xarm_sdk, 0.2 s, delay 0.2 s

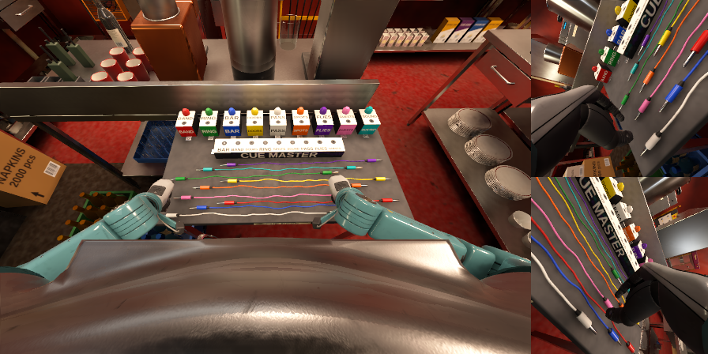R 302 -234 77, 1 -35 -94, 100 4 0, 13, tips 15 27 124, 15 66 125, 6 44 74. L 290 314 76, 1 35 -94, -100 2 0, 13, tips 15 -27 124, 16 -66 125, 6 -44 74. Base. Head 0 62. Camera 93 0 611, 47 0 -88, 0 -100 0
right.set_servo_cartesian([301.7, -233.5, 76.6, -180.0, 20.6, 92.3])
right.set_gripper_position(115)
right.move_thumb(15.4, 27.1, 124.5)
right.move_index(15.4, 66.1, 125.1)
right.move_middle(6.3, 43.9, 74.3)
left.set_servo_cartesian([289.8, 314.3, 76.0, -179.8, 20.5, -90.9])
left.set_gripper_position(112)
left.move_thumb(14.9, -27.0, 124.3)
left.move_index(15.6, -65.7, 125.4)
left.move_middle(6.1, -43.7, 74.5)
base.move(0.0, 0.0, 0.0)
head.move(-0.1, 62.1)

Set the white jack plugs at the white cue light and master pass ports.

right.set_servo_cartesian([278.3, -230.4, 51.4, -180.2, 34.0, 93.4])
right.move_thumb(15.2, 26.5, 124.3)
right.move_index(14.8, 66.5, 125.4)
right.move_middle(6.2, 43.9, 73.7)
left.set_servo_cartesian([271.0, 312.2, 50.6, -180.2, 34.1, -91.8])
left.set_gripper_position(113)
left.move_thumb(14.6, -27.2, 124.2)
left.move_index(15.4, -66.1, 125.5)
left.move_middle(5.9, -43.3, 74.2)
base.move(-0.1, 0.0, 0.0)
head.move(-0.1, 61.9)
